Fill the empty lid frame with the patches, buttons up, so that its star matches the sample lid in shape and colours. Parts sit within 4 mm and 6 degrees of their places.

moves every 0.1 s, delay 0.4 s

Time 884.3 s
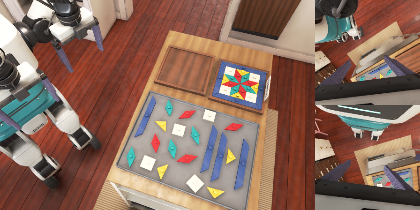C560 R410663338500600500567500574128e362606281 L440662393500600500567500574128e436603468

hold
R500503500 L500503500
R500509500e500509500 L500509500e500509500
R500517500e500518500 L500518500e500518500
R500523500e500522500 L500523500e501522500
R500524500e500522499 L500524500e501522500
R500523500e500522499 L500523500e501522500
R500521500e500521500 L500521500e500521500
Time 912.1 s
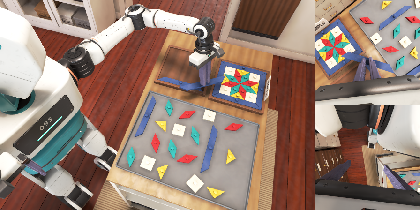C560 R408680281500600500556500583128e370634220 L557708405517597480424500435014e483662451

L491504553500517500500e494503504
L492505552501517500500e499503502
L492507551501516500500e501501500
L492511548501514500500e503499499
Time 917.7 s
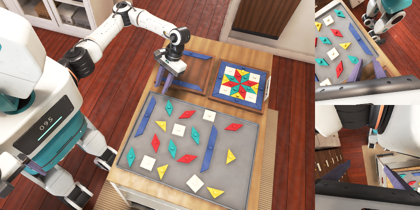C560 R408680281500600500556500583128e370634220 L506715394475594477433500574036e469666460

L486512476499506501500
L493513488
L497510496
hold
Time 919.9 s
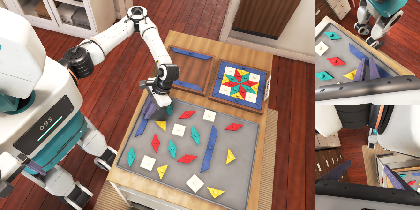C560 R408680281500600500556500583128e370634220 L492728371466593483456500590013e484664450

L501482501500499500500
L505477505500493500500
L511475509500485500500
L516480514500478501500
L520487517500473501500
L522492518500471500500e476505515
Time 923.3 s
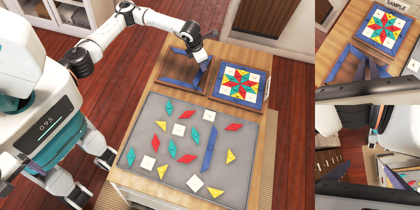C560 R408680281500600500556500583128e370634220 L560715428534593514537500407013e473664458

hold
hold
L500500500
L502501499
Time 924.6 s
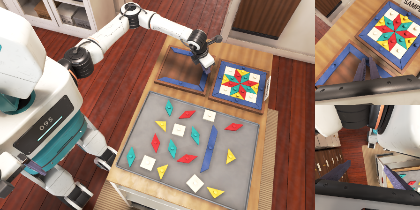C560 R408680281500600500556500583128e370634220 L565725432533593518547500412013e477664455

hold
L500501500500500500510
L500501500500500500508
hold
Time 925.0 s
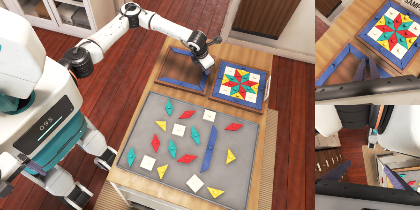C560 R408680281500600500556500583128e370634220 L565726432534593518547500412013e477664455

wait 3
L500495500
L500487500
L500477498500500500514
L500468495
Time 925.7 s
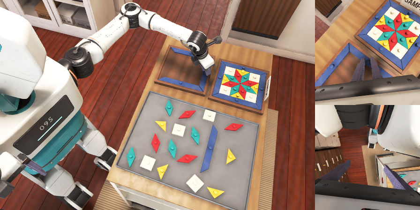C560 R408680281500600500556500583128e370634220 L565726432533593518547500412021e477664456

L499468484500501501500
L498477466500503502500
L498486453500504502500
L499491448499503502500
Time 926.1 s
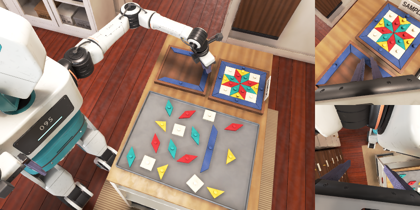C560 R408680281500600500556500583128e370634220 L565720431534593518547500412021e477664455

Re500500500 L498495448499503502500e523494478
L498497448499504502500
L498497447499504502500
L497499447499503502500
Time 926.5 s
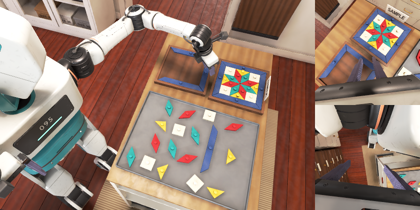C560 R408680281500600500556500583128e370634220 L565710418532593516544500410035e484663450

L497500448499503502500
L498501448499504502500
L498502447499504502500
L497503447499503502500e515495466
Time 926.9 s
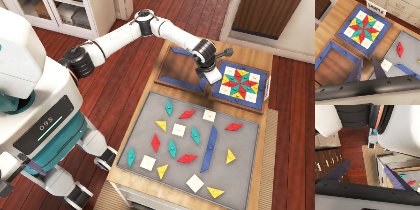C560 R408680281500600500556500583128e370634220 L564708394530594513539500408035e494661439

L497504448499503501500
L498504448499504501500
L498507448499504502500
L498510449499503501500
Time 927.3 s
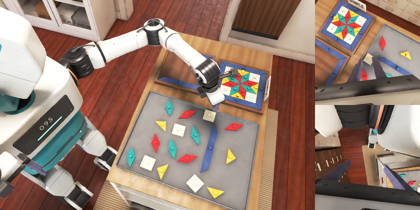C560 R408680281500600500556500583128e370634220 L563708371528595511534501406035e503660424

L498516458499502501500
L499524475
L500525490
L500520497
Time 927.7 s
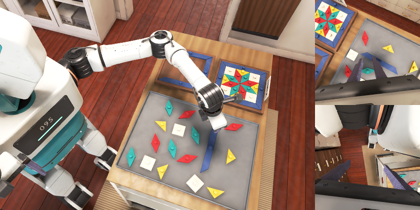C560 R408680281500600500556500583128e371634220 L562710347525596509529501404035e509658406

L500513499
hold
hold
hold
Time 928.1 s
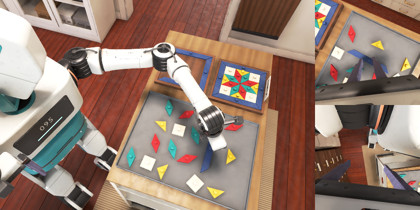C560 R408680281500600500556500583128e370634220 L561719335524597508528501404035e511662396

L500506500
L501512500
L500514501
L500511500
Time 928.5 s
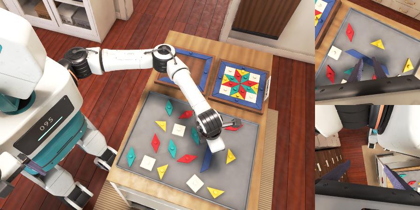C560 R408680281500600500556500583128e370634220 L561723335525597507528500404035e511663396

L500506500
hold
hold
L500500500500500500472
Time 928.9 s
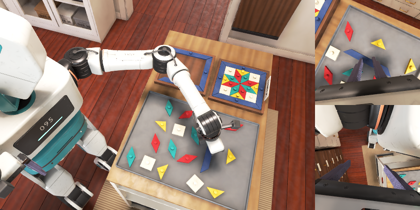C560 R408680281500600500556500583128e370634220 L561727335525597507528500404035e511665397

hold
hold
hold
hold
hold
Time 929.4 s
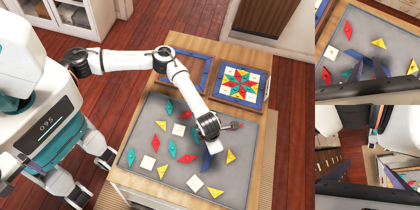C560 R408680281500600500556500583128e370634220 L561728335525597507528500404035e511666397

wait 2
L500491500500500500504
L499482502
L496475511
L492473523
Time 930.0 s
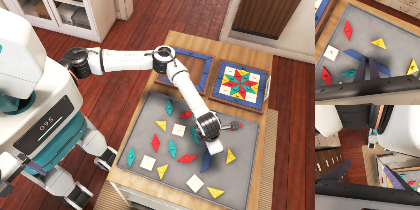C560 R408680281500600500556500583128e370634220 L561728335525597507528500404013e511666397

L487478536
L484485545
L482490550
L481493551500499501500
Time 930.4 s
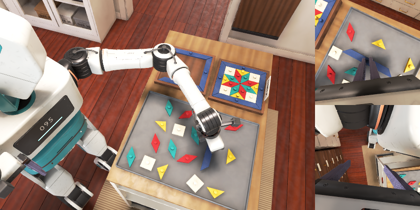C560 R408680281500600500556500583128e370634220 L560722337525597507528500404013e510663399

L481495551e478497547
L481496551
L481497551
L481498551501499501500
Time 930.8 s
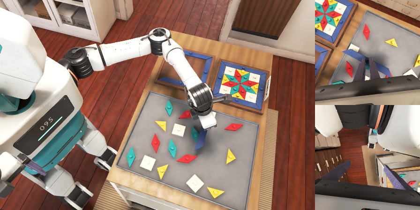C560 R408680281500600500556500583128e370634220 L554714355526596507528499404013e506661418

L481499550
L482500550
L482500551
L481500551
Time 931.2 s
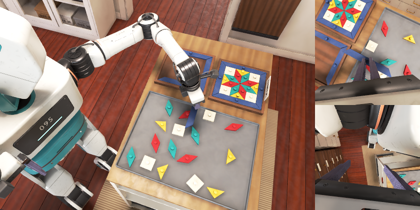C560 R408680281500600500556500583128e370634220 L545712378525596507528499404013e494661439

L481501550500499501500
L482502550
L482503550e453508518
L481505550e454509514
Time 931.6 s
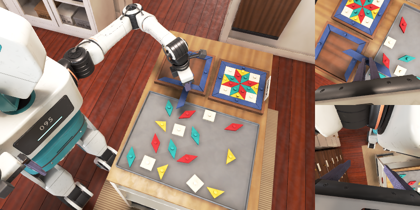C560 R408680281500600500556500583128e370634220 L537712400525596507529500404013e477663455

L482507550e454508511
L483509547501499500500e459506507
L486513536e466505504
L491517524e476503502
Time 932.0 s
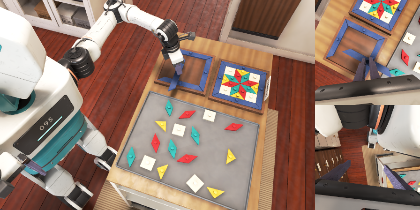C560 R408680281500600500556500583128e370634220 L529712423525597507530499405013e456666465

L496517512e487500501
L499514504e496501500
L500507500e498503500
Le499502500
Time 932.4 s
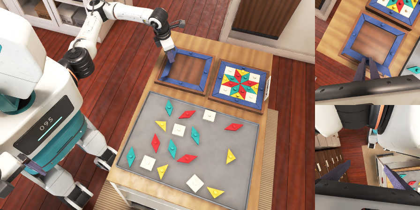C560 R408680281500600500556500583128e370634220 L521717443525597508530500405013e438669469

hold
hold
hold
L498501501
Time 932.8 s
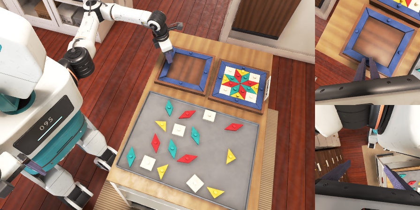C560 R408679281500600500556500583128e370634220 L520723446525597508530500405013e435670469

L497502501
L496502501
L496502502
L497503501
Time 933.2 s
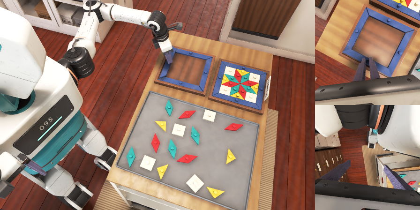C560 R408680281500600500556500583128e370634220 L520723446525597508530500405013e435670469

L499504500
L500505500
L500505501
L499504501
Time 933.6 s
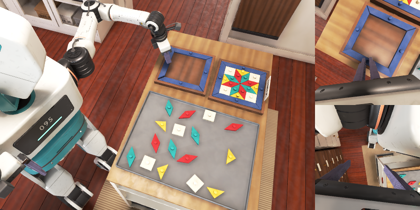C560 R408680281500600500556500583128e370634220 L518724447525597508530500405013e433670469

hold
L500501500
hold
hold
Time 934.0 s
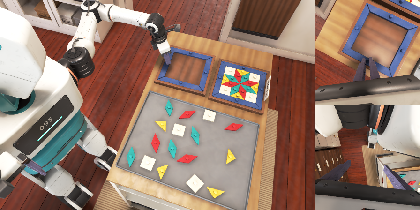C560 R408680281500600500556500583128e370634220 L518726447525597508530500405013e432670469

L500500500500500500510
L500500500500500500509
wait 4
L500499500
L500492500
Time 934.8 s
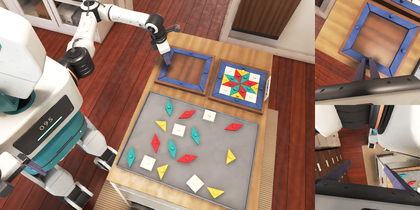C560 R408680281500600500556500583128e370634220 L518726447525597508531500405013e432670469

L500484498500501500514
L502480488500503500500
L503479474500505500500
L505484462500507500500e524499499
